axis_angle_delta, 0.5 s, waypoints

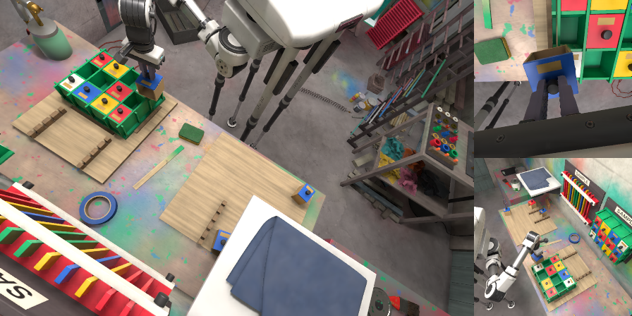R 558 -60 1111, 0 0 -100, 56 -83 0, 16. Base. Camera 748 466 1753, -38 -16 -91, -78 59 22

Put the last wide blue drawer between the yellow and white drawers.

position: 2.4 -10.2 -1.7; rotation: -0.02 -0.03 -1.00 10.6; gripper: 0.0
base: -0.1 0.0 0.0
